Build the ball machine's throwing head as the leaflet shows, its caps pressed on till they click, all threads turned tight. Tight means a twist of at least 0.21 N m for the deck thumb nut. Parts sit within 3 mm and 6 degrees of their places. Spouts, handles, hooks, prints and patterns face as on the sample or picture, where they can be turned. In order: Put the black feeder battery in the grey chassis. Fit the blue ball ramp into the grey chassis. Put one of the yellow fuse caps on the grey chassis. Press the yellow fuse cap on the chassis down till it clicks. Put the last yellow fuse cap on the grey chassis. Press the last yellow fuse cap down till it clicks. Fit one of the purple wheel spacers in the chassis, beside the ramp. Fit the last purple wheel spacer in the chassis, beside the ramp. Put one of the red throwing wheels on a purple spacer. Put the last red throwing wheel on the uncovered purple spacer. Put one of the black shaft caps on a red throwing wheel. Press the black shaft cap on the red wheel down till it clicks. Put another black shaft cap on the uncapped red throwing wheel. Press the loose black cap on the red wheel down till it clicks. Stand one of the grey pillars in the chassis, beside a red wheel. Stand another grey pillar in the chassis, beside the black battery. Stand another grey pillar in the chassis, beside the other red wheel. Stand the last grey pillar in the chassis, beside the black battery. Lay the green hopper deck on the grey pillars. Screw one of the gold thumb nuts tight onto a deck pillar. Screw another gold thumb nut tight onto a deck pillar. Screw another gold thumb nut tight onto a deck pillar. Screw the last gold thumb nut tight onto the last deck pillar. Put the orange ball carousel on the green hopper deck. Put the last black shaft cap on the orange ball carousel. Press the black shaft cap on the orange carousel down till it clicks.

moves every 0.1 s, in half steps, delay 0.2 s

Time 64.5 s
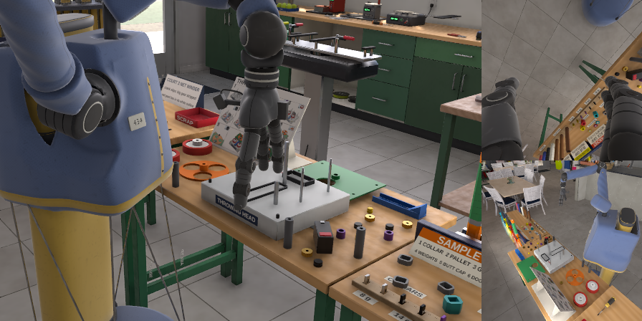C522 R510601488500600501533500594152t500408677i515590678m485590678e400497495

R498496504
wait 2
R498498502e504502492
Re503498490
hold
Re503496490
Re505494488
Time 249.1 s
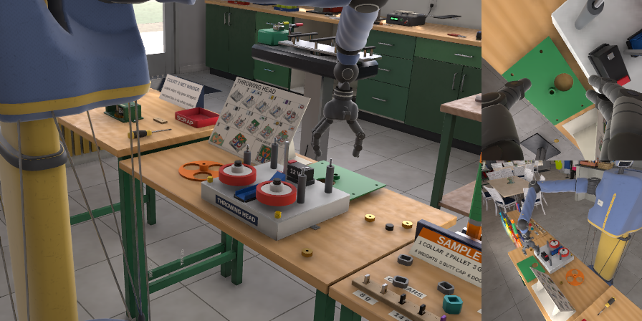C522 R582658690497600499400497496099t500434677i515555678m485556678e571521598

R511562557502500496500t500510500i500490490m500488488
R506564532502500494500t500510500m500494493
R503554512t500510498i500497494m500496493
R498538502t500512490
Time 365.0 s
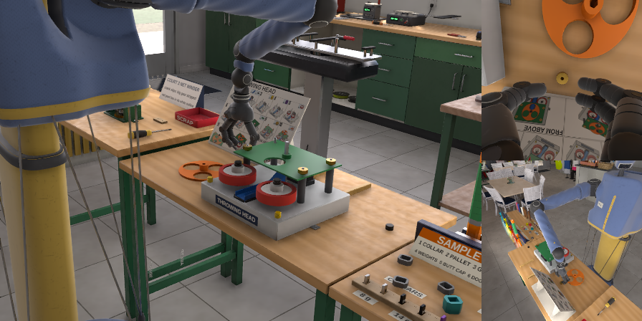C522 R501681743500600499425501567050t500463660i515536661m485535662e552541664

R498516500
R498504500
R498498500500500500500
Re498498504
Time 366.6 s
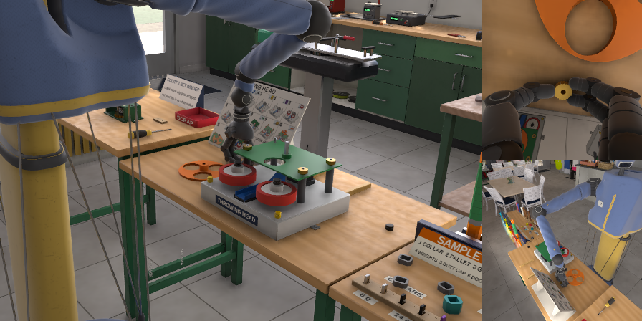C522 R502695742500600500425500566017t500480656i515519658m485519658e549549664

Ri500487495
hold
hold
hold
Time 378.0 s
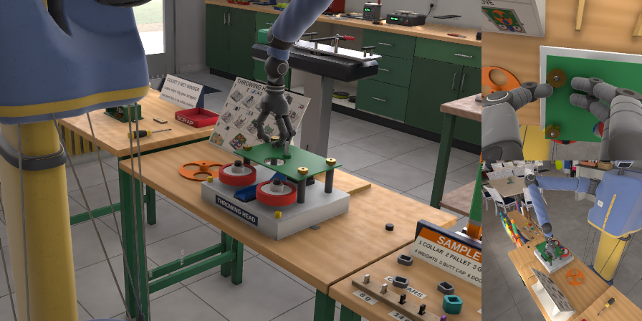C522 R530656695500600500585500447028t500474659i515524660m485525660e567497623

R525498511498406500500
R513498511500458500500e505518488
R494496502500532500500e518558457
R484498497500580500500
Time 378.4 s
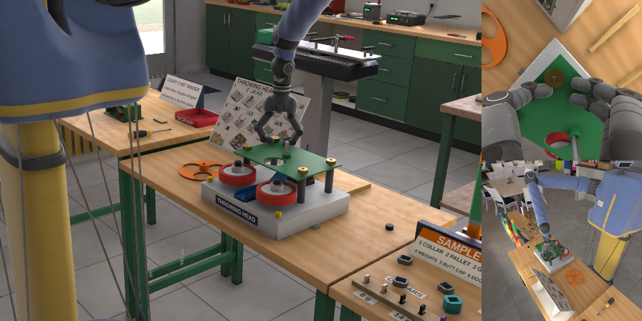C522 R535656696500600499600500502029t500473659i515524660m485525660e566494624

R480498501500598500500
R477498509500600498500
R479496513500602498500
R485498515500600500500e504534492
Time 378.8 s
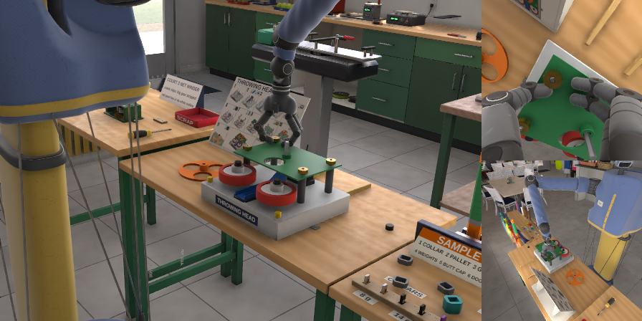C522 R531656695499600500582500443029t500473659i515524660m485525660e569504618

R491498515500602500500t500501499e504528492
R495498512500604500500e502530496
R497498510500604500500e503528490
R500498508500604500500
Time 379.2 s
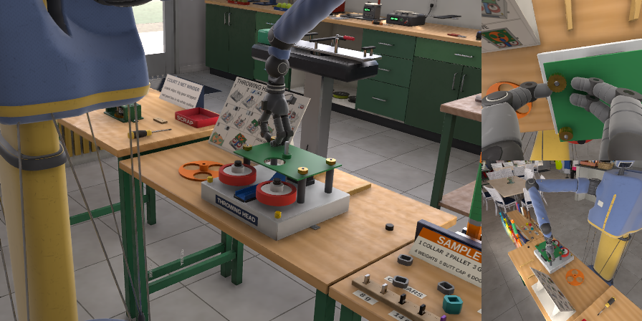C522 R529656699500600500525500403030t500472659i515524660m485525660e570510617

R502498506500604500500
R502498504500604500500t500503499
R502498500500606500500t500504499e503530482
R502498496500606500500
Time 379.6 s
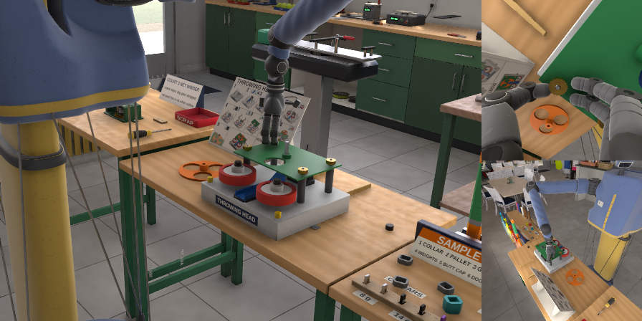C522 R529656701500600500463500407031t500471659i515524660m485525660e570516615

R498498494500604500500t500505498
R494498492500604500500t500505498e503530478
R492498492500602500500t500506498e501526484
R488498495500598500500e501524486
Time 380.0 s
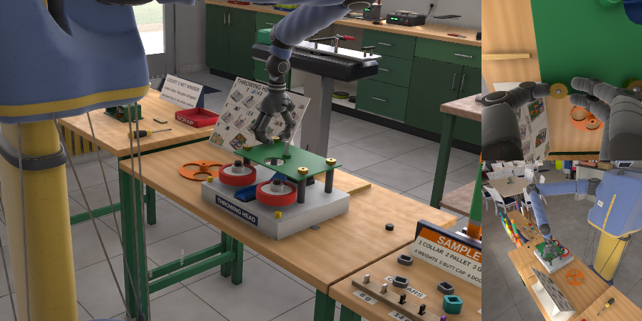C522 R530656701500600501410500457031t500471659i515524660m485525660e570522612

R484498497500594500500t500507498e500514496
R482498501500594500500e498510504
R480498507500596500500t500507497e498514506
R481498511500598500500e498522504
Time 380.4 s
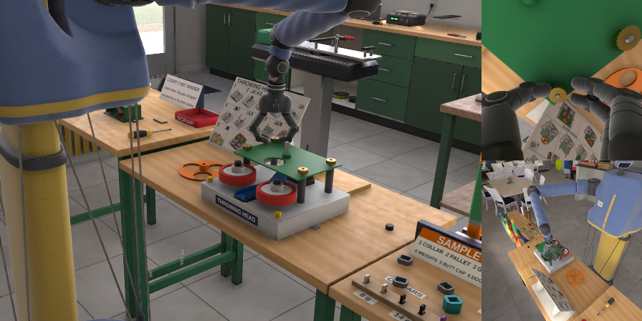C522 R529656699500600501403500524030t500472659i515524660m485525660e570524611

R483498515500600500500e498526504
R487496519500600500500e496528508
R491496523500600498500e497524512
R496496526500602498500e497524512
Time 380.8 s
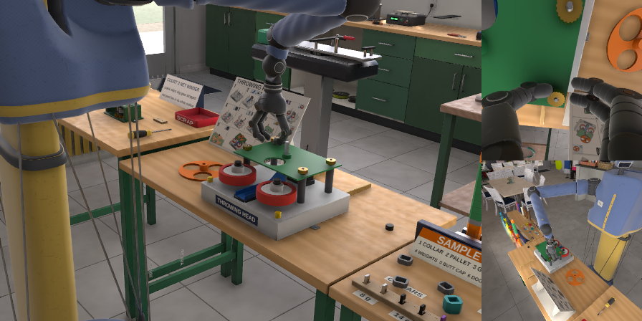C522 R527656701500600500449500586029t500473659i515524660m485525660e570529612

R502496528500604500500e495528512
R510496527500606500500e496526506
R517498525500608500500t500505498e496522506
R523498521500606498500e498520500
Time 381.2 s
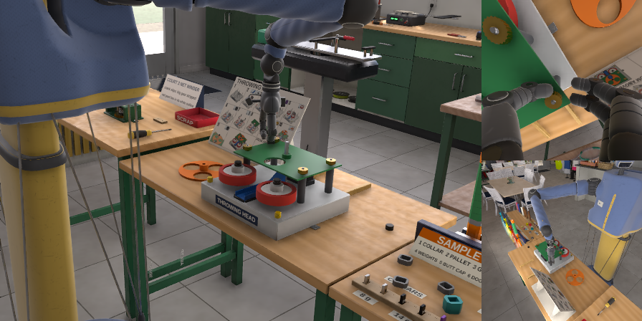C522 R527656706500600500510500599028t500475658i515524660m485525660e569533615

R527496514500604498500t500503499e498524494
R519496509500574500500t500502499e499516490
R508498502500532500500t500501499
Rt500499500
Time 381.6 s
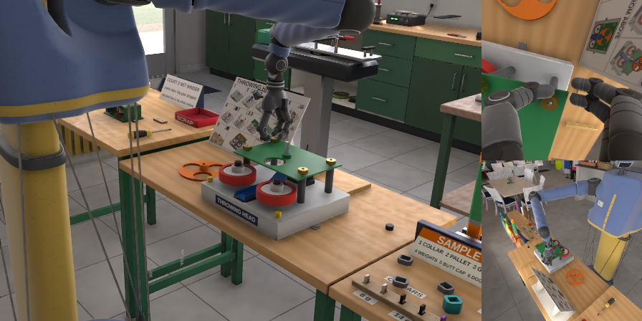C522 R532656710500600499577500564025t500478657i515524660m485525660e569537615

Rt500498501
R496496500500498500500t500498501
R484496497500464500500t500498501
R465496490500422500500t500497501
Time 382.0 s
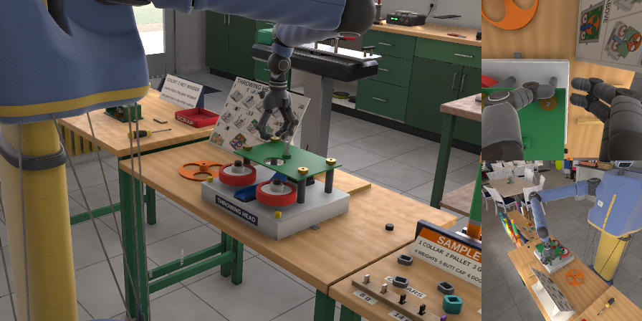C522 R532656710500600499578500562026t500476657i515524660m485525660e569537615

R461498482500398500500t500497501e502486500
R471498476500394500500e505476490
R482498471500394500500e505480482
R492496470500398500500e505482478
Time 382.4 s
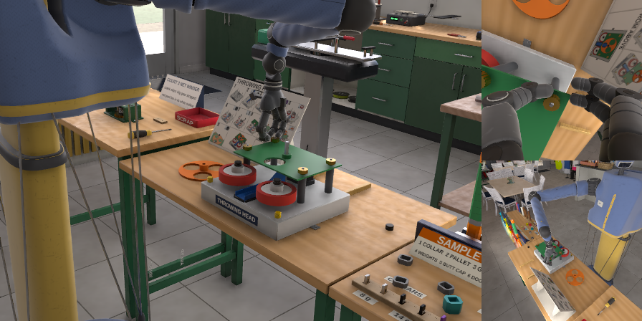C522 R527656707501600500535500594029t500474658i515524660m485525660e569534615

R498498472500402502500e505480476
R505498478498402502500e505480480
R511496483500404500500e503478484
R513498487500404500500e503478486
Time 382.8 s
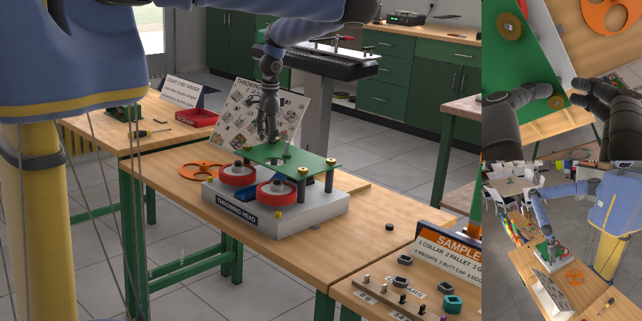C522 R526656701500600500463500593029t500473658i515524660m485525660e570529611

R516498491500404500500e502478492
R516496497500404500500e502480494
R514496503500402498500e500480504
R510498507500402498500e500480508
